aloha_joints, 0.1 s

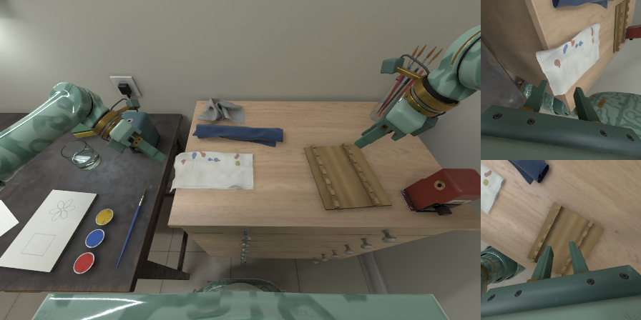R joints 85 71 -65 121 122 -103 36, 460 -297 963, 17 19 -97, 71 -71 -1, 30. L joints 57 55 -48 94 142 -102 26, 467 228 876, -20 -68 -71, -48 -56 67, 50. Torso joints 257. Base. Head 0 55. Camera 173 0 1281, 57 0 -82, 0 -100 0
[0.995, 0.962, -0.845, 1.642, 2.482, -1.778, 0.455, 0.46, 1.483, 1.243, -1.143, 2.106, 2.135, -1.805, 0.624, 0.27, 0.257, 0.000, 0.000, 0.000, 0.001, 0.958]

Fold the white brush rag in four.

[0.906, 0.985, -0.808, 1.601, 2.548, -1.696, 0.412, 0.49, 1.483, 1.243, -1.143, 2.106, 2.135, -1.805, 0.625, 0.27, 0.257, 0.000, 0.000, 0.000, 0.001, 0.958]
